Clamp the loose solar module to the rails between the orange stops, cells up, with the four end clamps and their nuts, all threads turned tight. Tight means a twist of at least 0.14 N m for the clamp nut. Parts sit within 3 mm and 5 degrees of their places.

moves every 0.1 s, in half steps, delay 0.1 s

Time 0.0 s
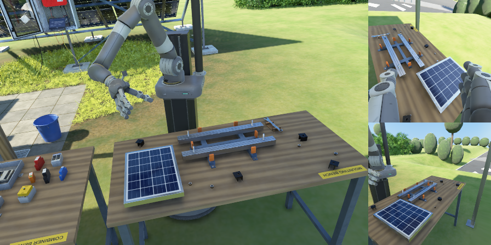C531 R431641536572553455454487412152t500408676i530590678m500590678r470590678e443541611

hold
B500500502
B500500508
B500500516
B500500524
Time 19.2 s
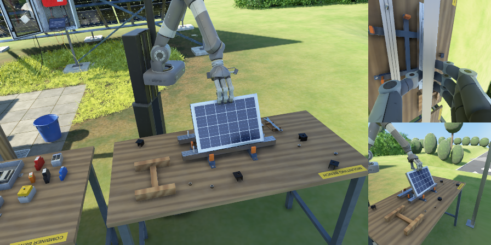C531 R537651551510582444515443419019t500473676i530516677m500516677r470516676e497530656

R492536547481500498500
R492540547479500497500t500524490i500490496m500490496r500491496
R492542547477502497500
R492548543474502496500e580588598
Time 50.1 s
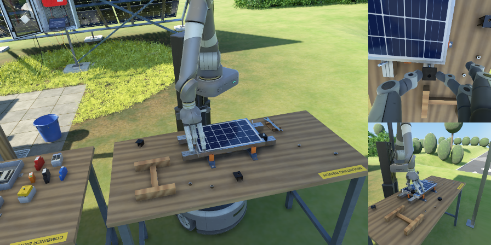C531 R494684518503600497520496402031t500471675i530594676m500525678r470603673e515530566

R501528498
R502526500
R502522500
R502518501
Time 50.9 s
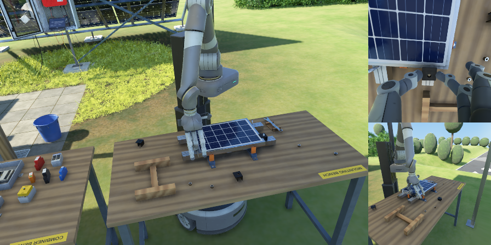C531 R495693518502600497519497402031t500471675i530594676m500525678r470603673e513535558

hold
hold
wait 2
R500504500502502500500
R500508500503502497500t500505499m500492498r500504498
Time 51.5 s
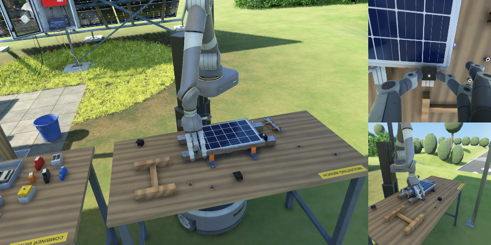C531 R495694518502600497519497402031t500471675i530594676m500525678r470603673e513535558

R500510498503500495500t500502499m500497499r500501499
R498510500503500495500t500499500m500501500r500499500
Rt500498500m500502500r500499501
Rt500497500m500503500
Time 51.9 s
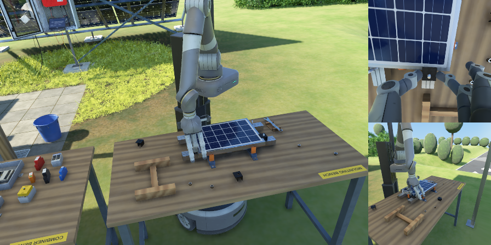C531 R495696518505600500519499402033t500470676i530594676m500526678r470604673e511537555

Rt500496500m500503500
Rt500496500i500504498m500504500r500502499
Rt500496500
R500498500t500498500
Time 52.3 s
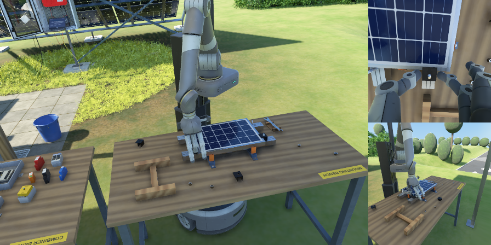C531 R495696518505600500519499402039t500467676i530595676m500530678r470604673e510537555

R502486500
R500470498499500502500
R498450492495502503500t500501500i500510495r500507495
R496434482489502505500i500515491r500512491
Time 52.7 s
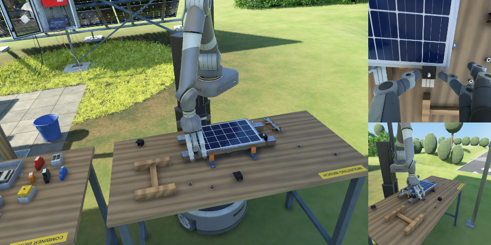C531 R495693518504600499519499402043t500465676i530598675m500532678r470606672e512535558

R488422466483500508500i500516490r500510493
R485416452480500511500i500515489r500514489
R482416441478500511500i500511492
R481424435476500512500i500508494r500509492
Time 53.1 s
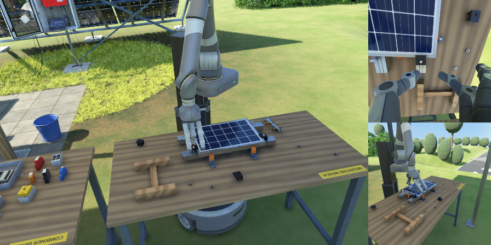C531 R492676511498599487518488402042t500466676i530614665m500532678r470616665e517527571

R479442437478500511500i500505496
R483458444481500508500i500504497
R486478458487500505500r500504496
R489492470491500504500
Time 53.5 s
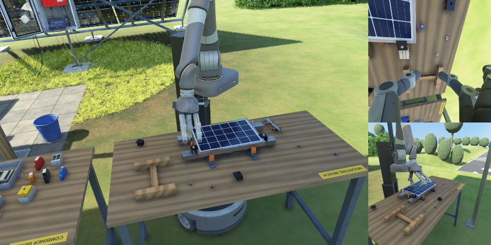C531 R488663497491595472520474406042t500466676i530622658m500532678r470621660e520524578

R494498483
hold
Rr500503497
hold
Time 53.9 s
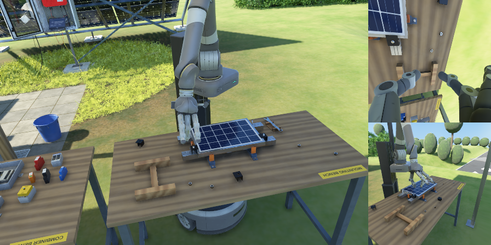C531 R486662493489594468520470407042t500466676i530624657m500532678r470621660e520525577

hold
hold
Rr500503497 B495500501
B483500501
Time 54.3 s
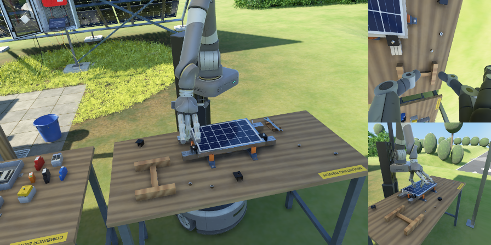C531 R487662493489594468520470407042t500466676i530624657m500532678r470620661e520524577

B468500496
Rr500503497 B458501489
B459501488
Rr500503497 B469501490
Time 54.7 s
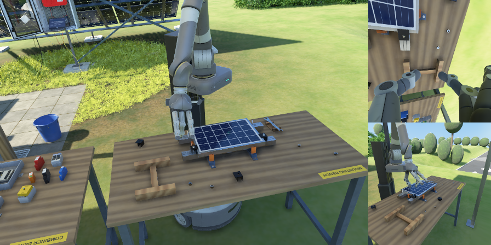C531 R476662504490594468522470407042t500466676i530624657m500532678r470618662e509524589

R505502497r500503497 B485501491
R503502497r500503497
Rr500503497
Rr500504496
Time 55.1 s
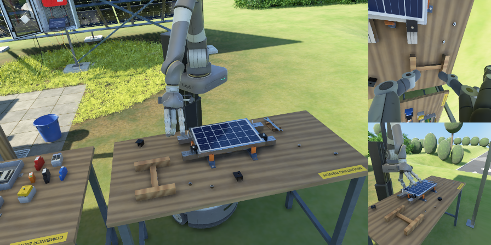C531 R471662507489594468520470407042t500466676i530624657m500532678r470616664e505524592

hold
Rr500506495
hold
hold
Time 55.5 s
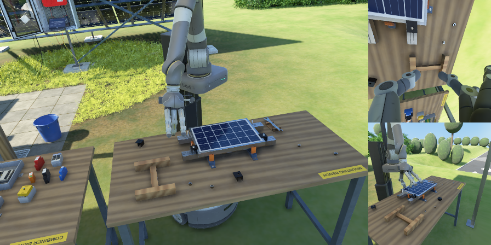C531 R472662507489594468520470407042t500466676i530624657m500532678r470616664e505524592

Rr500505496
Rr500505496
R502500500t500497500m500504500r500505496 B500500500
R511504495503492503500t500495500m500505500r500505496
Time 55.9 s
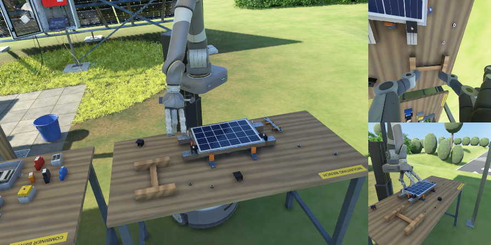C531 R472662507489594468520470407043t500466676i530624657m500532678r470621660e505524592

R524510490505480505500
R541516482509466510500t500497500
R552522478509450514500r500502498
R562526475512436518500
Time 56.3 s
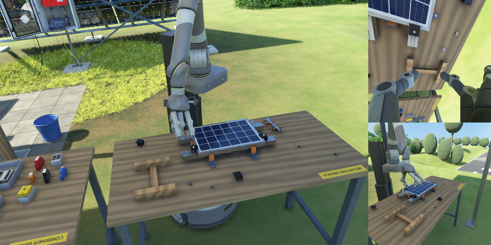C531 R479665504490595470540477411051t500462676i530624657m500536678r470623659e506526589

R566530474517428519500
R565530472517422519500
R564530475516420517500
R560528476516420515500
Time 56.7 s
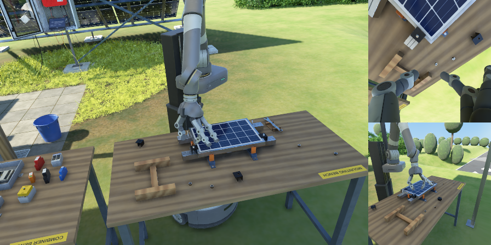C531 R495672498491597478588497453052t500461676i530624657m500537678r470623659e509531578

R560528476515420513500
R560528476515420511500
R558528476515420511500
R556528477514420509500
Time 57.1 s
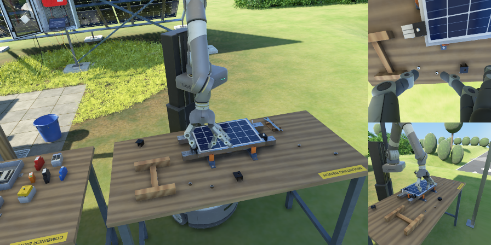C531 R506678493493599484600507505052t500461676i530624657m500537678r470623659e508535571

R558528476514420507500
R558528474512420506500
R558528474511418504500
R560528476513418503500
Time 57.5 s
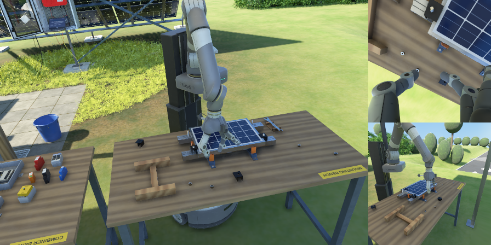C531 R519684488495600491577509563052t500461676i530624657m500537678r470623659e507542562

R560528476513418501500
R562528475510418500500
R562528473510420498500
R560526476510428498500
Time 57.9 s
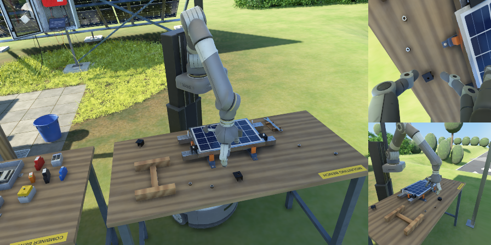C531 R532690483498600499524502597052t500461676i530624657m500537678r470623659e505553552

R555522479507440496500
R543516484503456497500
R530510489501470498500e487532480
R517504494501486498500e476524487
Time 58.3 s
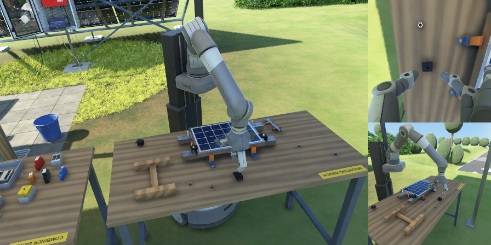C531 R543695479499600504483496598052t500461676i530624657m500537678r470623659e506563544

Re486510495
hold
hold
R498516500498500500500
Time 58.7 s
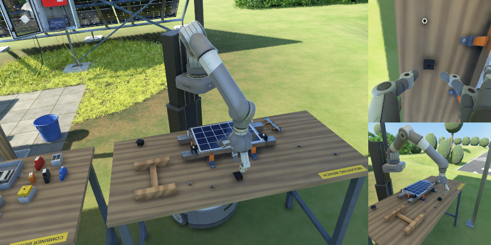C531 R545695478499600504479496598052t500461676i530624657m500537678r470623659e503566542

R496532501
R496540501500498500500
R496540501
R498536500
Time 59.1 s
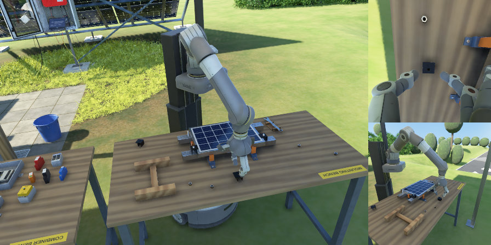C531 R544702478499600504479496598052t500461676i530624657m500537678r470623659e504569541

R500530502
R500522500
R500518500
hold
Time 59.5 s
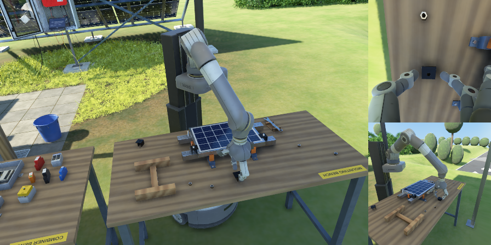C531 R544708478499600504479496598052t500461676i530624657m500537678r470623659e504574538

hold
Rt500504500m500496500r500502498
Rt500511500m500489500
Rt500506499i500498502m500490498r500501499
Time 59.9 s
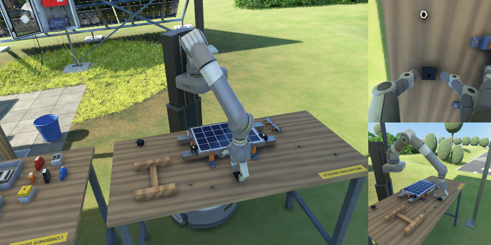C531 R544708478499600504479496598049t500463676i530624657m500535678r470623659e504574538

Rt500502500i500501500m500498500r500502498
Rt500504500m500497500
Rt500509498i500499501m500487497r500501499
Rt500502500i500500499m500498500r500503497
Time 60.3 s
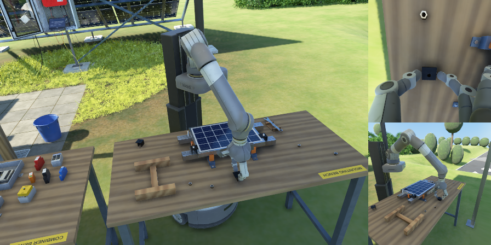C531 R544708478499600504479496598036t500469675i530624657m500528678r470621660e504574538

Rt500503499i500499500m500494498r500503497
Rt500510497i500497502m500485495r500499500
Rt500516495i500495504m500476491r500495504
Ri500494505r500493505
